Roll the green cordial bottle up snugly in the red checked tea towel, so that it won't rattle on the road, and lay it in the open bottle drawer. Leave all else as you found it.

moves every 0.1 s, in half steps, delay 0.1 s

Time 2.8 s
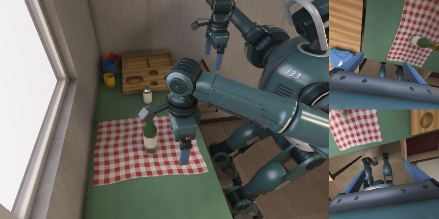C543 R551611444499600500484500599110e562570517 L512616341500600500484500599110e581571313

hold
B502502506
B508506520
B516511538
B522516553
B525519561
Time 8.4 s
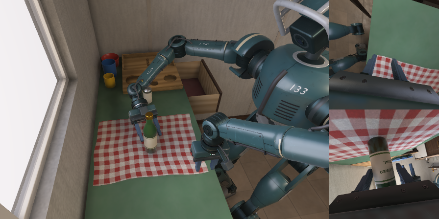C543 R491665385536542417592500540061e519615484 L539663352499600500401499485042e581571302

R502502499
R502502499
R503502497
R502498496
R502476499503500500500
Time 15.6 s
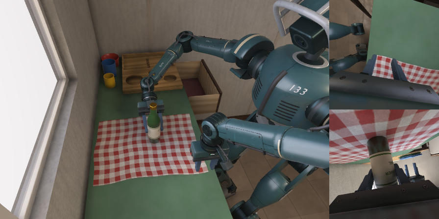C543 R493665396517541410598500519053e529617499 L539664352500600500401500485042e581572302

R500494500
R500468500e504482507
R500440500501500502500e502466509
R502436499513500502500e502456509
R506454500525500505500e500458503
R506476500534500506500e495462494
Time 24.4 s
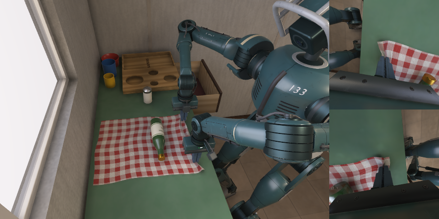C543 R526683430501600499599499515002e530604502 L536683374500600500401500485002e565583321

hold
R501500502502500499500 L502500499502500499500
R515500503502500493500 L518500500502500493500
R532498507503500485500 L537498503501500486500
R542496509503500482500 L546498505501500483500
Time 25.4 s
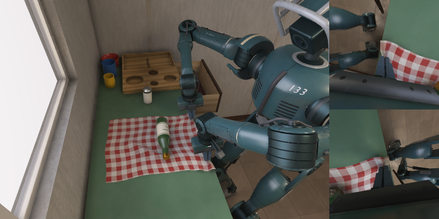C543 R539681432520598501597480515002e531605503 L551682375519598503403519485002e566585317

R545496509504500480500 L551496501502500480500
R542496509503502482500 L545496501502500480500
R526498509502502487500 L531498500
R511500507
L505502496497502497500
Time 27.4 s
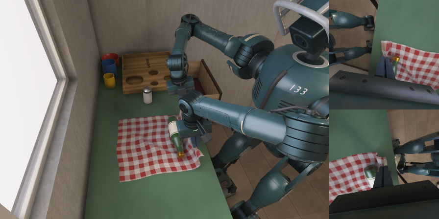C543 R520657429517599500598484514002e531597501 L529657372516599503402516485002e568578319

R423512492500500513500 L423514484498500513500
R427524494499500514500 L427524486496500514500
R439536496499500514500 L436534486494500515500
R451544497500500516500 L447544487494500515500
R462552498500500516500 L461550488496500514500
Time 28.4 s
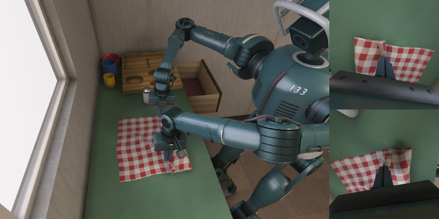C543 R499675426492600497599508515002e526601497 L507676369492600500401492485002e563588324

R508520506 L506520495498500510500
R496510501500500503525 L496508495498500504522
R490506498 L490504498
R490504498500500500509 L489506499500500500506
R490504498 L489504499
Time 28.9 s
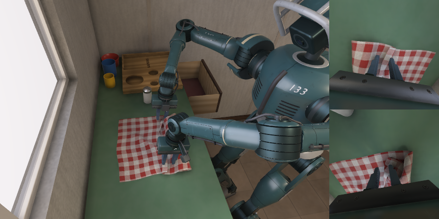C543 R499679427487599497598513515030e527602497 L508680368487599498402486486030e562589324

R489500499 L489498499
R492476499 L492474499
R496446495 L496446498
R514428483500500497500e502472499 L507424481500500497500
R535428470500500494500e495470488 L520420459500500494500
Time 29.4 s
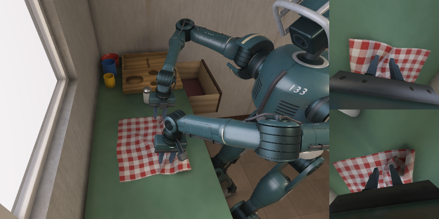C543 R497674426487599497598513515030e527601497 L505675368486599498402486486030e563587324

R561450454502500493500e484472472 L537436435501500492500
R580474443502500490500 L551458420501500489500
R586488438502500487500 L557470412502500487500
R584492439502500487500 L556472411502500487500
R577492445501500489500 L551474420501500489500e550484442
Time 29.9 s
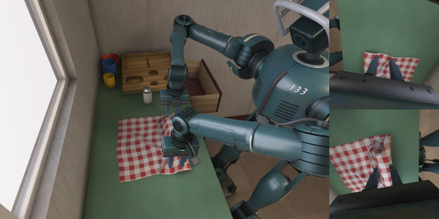C543 R513663414495600498599506515030e522594489 L515660351494600499401494486030e574577308

R565492456501500492500 L542478435502498490500e543484458
R538494473 L524488464e525492476
R512498490 L508496488500500497500
R502500499499500498500
L498500501
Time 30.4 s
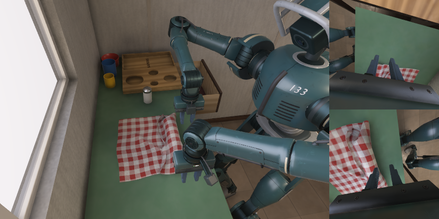C543 R527661405500600499599500515030e518592479 L524655338500600500401500485030e583575298

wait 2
L500500500
hold
R500506500
R502530499
R504556499e492514488
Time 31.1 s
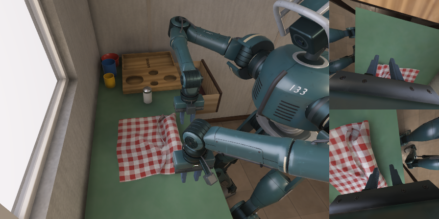C543 R527662405501600499599500515030e517593479 L524655338500600500401500485030e583575298

R504572499e490524485
R504576499e489534481
R503574500
R497556500
R478518495
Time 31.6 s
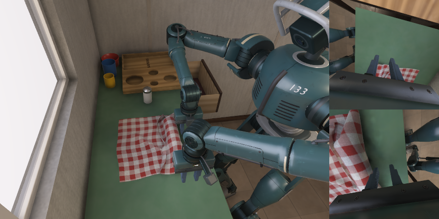C543 R528679405501600499599499515030e515600475 L524655338500600500401500485030e583574298

R458484494
R444462493
R441458492
R438462492
R434472490
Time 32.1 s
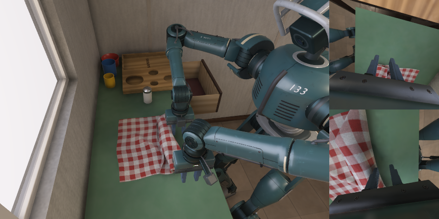C543 R517676403501600499599499515030e515599476 L524655338500600500401500485030e583574298

R431482490e497490487
R428492490e494496481
R427504491e492504475
R427512491e492506475
R430514491
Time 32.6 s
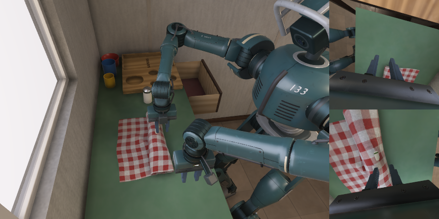C543 R499670400500600499599500515030e514597472 L524655338500600500401500485030e583575298

R430514491
R430512491
R434508490
R444506493
R456506495
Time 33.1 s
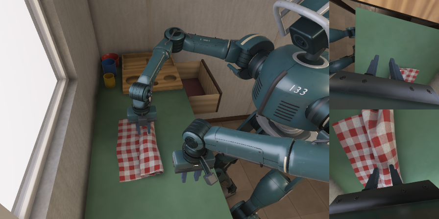C543 R480670397501600499599499515030e512599464 L524655338500600500401500485030e583575298

R477488498
R506468500
R541460505
R572468510
R587480513
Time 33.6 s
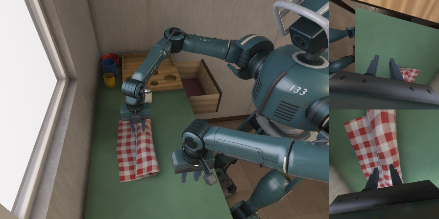C543 R480664398501600499599499515030e513596466 L524655337500600500401500485030e583575298

R587488513
R578492512e512486532
R563494509e509486523
R535496504
hold
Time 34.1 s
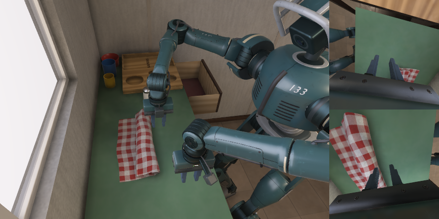C543 R500661401500600499599500515030e515593474 L524655338500600500401500485030e583575298

hold
hold
hold
R500504500
R497528503
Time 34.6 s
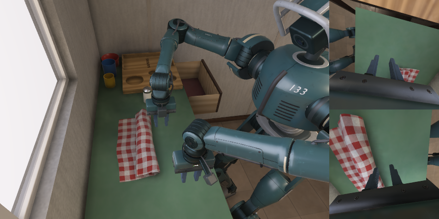C543 R500661401501600499599499515030e515593474 L524655338500600500401500485030e583575298

R494554505
R494574505
R494580502
R497574503
R496562501
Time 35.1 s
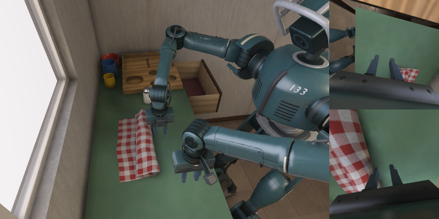C543 R499677401501600499599499515030e514599473 L524655338500600500401500485030e583575298

R477534498
R458506494500500503500e496496483
R451480492500500506500e496488483
R452466493499500508500e499484493
R448460494498500510500
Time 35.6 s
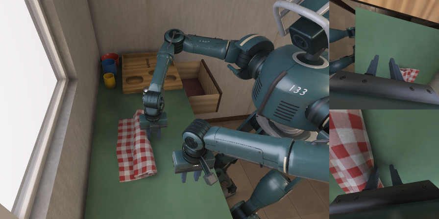C543 R491681400499600499599502515030e513602469 L524655337500600500401500485030e583575298

R441462492498500510500
R437470491499500508500
R431478490499500508500
R428488490499500508500
R427500491499500508500
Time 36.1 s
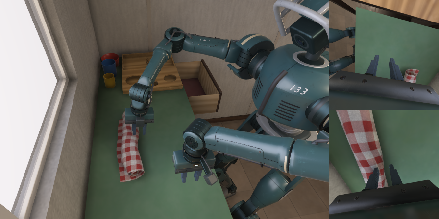C543 R474672398490599497598510515030e512599466 L524655338500600500401500485030e583575298

R427510491499500508500
R428514490500500506500
R431510490500500506500
R434506490500500506500
R442500494500500506500
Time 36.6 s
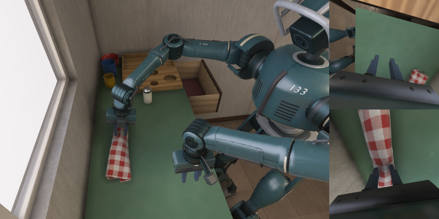C543 R455671395483599497598517514030e511602456 L524655338500600500401500485030e583575298

R455498496500500506513
R477484498
R503470500498500504540
R527468504498500507540
R542478506498500510540
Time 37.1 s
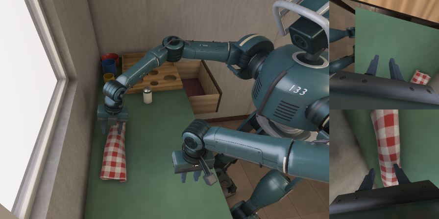C543 R449665394479598496597521514057e511602451 L524655337500600500401500485030e583575298

R531492503500500506533
R511498501
R500500500500500500500
R500500500e501494502
Re500492497 L500500500
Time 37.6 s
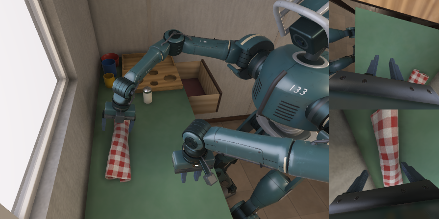C543 R454663395475597495596525514094e511598458 L524655338500600500401500485030e583575298

hold
hold
hold
hold
hold
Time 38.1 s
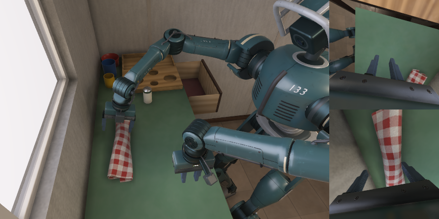C543 R454664395475597495596525514094e511597458 L524655337500600500401500485030e583575298

R520518502500500500497
R537538503500500500496
R535554504
R520558502
R503558500
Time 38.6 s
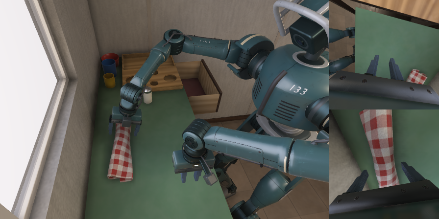C543 R460672396475597495596525514094e511599461 L524655338500600500401500485030e583575298

R493550498500498500480
R492530499
R493512498500500500477
R493502498
R494502500500500500486
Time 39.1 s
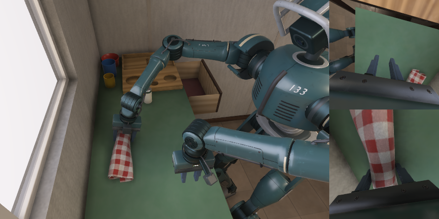C543 R459680395475597495596525514060e511604459 L524655337500600500401500485030e583575298

R494502500
R494502500
R496502498500500500490
R497502500500500500490
R501488502500500500490
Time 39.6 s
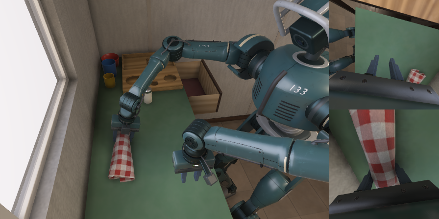C543 R458680395475597495596525514056e511605458 L524655337500600500401500485030e583575298

R507460502
R516430507
R528406518
R539408537
R547420555
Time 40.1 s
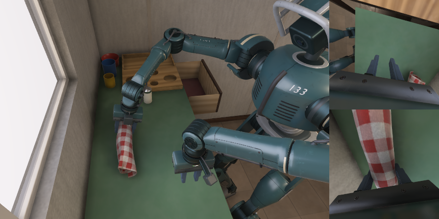C543 R462666398475597495596525514056e512598463 L524655337500600500401500485030e583575298

R548436559e527466572
R541446554e527474563
R530464538e521484543
R514482517
hold
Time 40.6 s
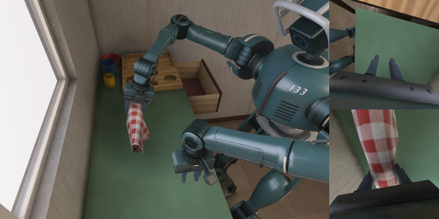C543 R472653411475597495596525514056e518591480 L524655338500600500401500485030e583575298

hold
hold
hold
hold
hold
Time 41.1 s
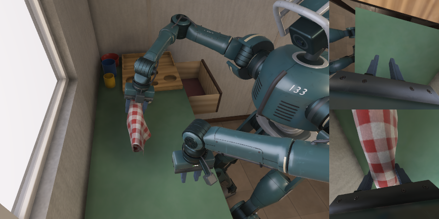C543 R472653411475597495596525514056e519591481 L524655337500600500401500485030e583575298

hold
hold
hold
hold
hold
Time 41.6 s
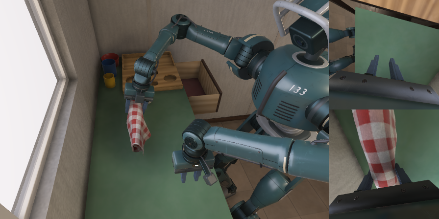C543 R472653411475597495596525514056e519591481 L524655337500600500401500485030e583575298

hold
hold
hold
hold
hold
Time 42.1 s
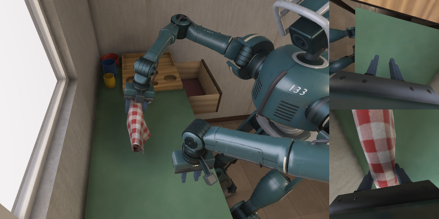C543 R472653411475597495596525514056e519591481 L524655337500600500401500485030e583575298

hold
hold
hold
R533490508
R567482517
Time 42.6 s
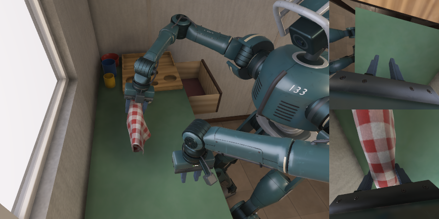C543 R474653411475597495596525514056e519590482 L524656337500600500401500485030e583575298

R593474523
R604474527
R608476534
R604478543500500497500e541502557
R596482560e553512568
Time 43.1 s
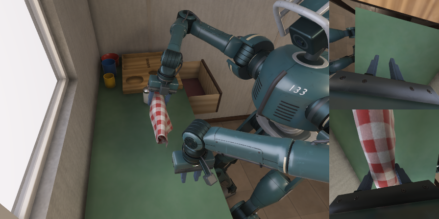C543 R498648419475597495596526514056e526590494 L524655337500600500401500485030e583575298

R585486575500500494500e564528579
R572494591
R558498600500500494500
R546502607500500494500
R538504610502500493500
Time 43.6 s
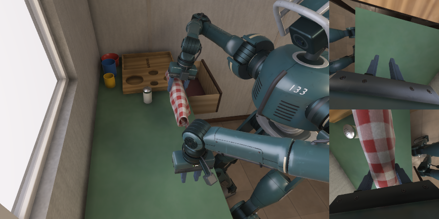C543 R517646441478597495596523514056e545600514 L524655337500600500401500485030e583575298

R532508612
R528508613502500496500e621590528
R528508613500498494500e621570516
R526508614502498493500e618534510
R526508614502500493500e619500507
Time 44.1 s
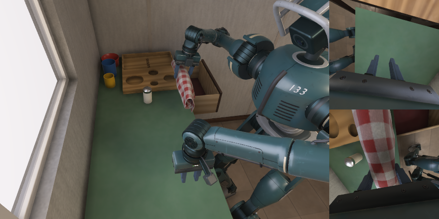C543 R524648471482598495597518515056e577623525 L524655338500600500401500485030e583575298

R526506614e615480500
R528506613502500496500e603462494
R528506613503500495500e587452492
R525506613e571468487
R525506613502500496500e552488487
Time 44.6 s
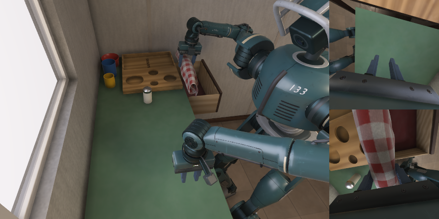C543 R531651501487599496598513515056e606617525 L524655337500600500401500485030e583575298

R525506613502500496500e538498489
R526508611502500496500e522498492
R525518607502498496500e520500493
R527536600e518506493
R524560584e515512493
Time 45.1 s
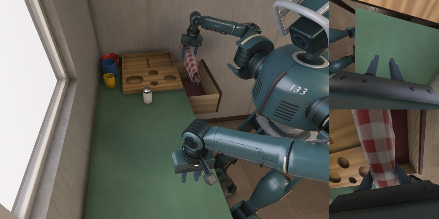C543 R538657533491599497598510516056e616616522 L524655338500600500401500485030e583575298

R520584561500500503500e515526490
R515600537500500506500e520532486
R513608518499500508500e518534484
R508608509499500508500e513512491
R505606506499500508500e506488500
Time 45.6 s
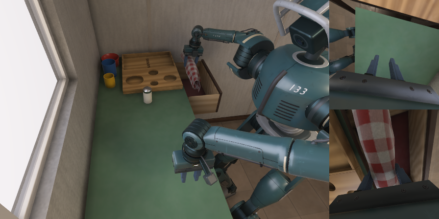C543 R541680542486599496598514516056e620622519 L524655338500600500401500485030e583574298

R504602505501500507500e491472511
R503600500500500506500e476474515
R501598502500500506500e463480518
R501594502500500506500e457490518
R510580502501500502500e463506513
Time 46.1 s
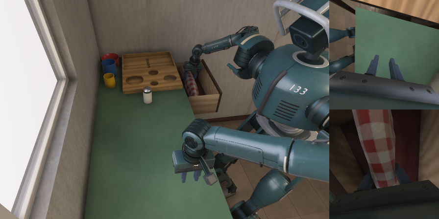C543 R542711543480598495597520516056e613618523 L524655338500600500401500485030e583575298

R518564503502500496500e475520505
R527548504502500490500
R528538505502500490500
R524530503502500487500
R517524501501500489500
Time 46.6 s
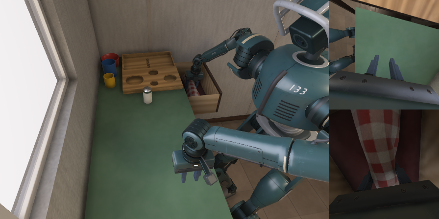C543 R548725544488599497598513516056e608622523 L524655338500600500401500485030e583575298

R508512501502500493500
hold
R503500500
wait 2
R500504500
R500508500
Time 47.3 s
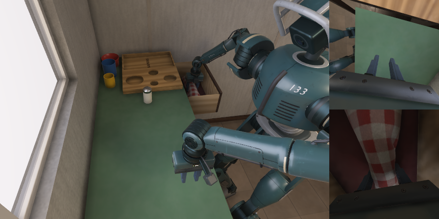C543 R549727544491600498598510517056e606622524 L524655337500600500401500485030e583575298

R502510499
hold
hold
hold
R503506500499500498514
R503502500499500498526
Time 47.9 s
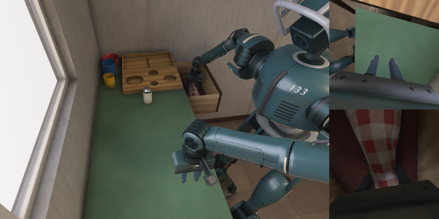C543 R549727544490600498598510516056e606622524 L524655337500600500401500485030e583575298

hold
R499498498
hold
R498494501
R498470501502500496500
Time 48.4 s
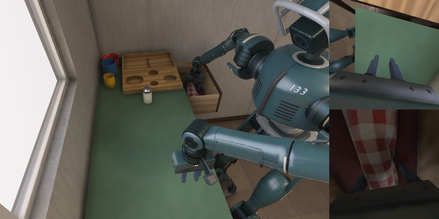C543 R549727544491600497598509516082e606622524 L524655337500600500401500485030e583575298

R500442500501500492500e507462505
R499422498501500489500e505450506
R498410501501500489500e508446504
R494402500502500490500e511448501
R496398498e520450496 Le502500499
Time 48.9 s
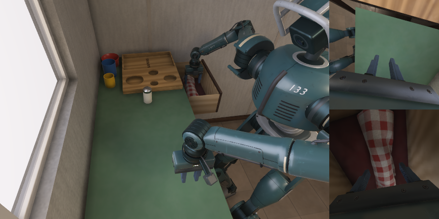C543 R548707544500600499599501517082e608609525 L524655337500600500401500485030e583574298

R496396495500500497500e525452492
R498392491e528458490
R503392482e532458486
R508398472e537458482
R511412470e534464482
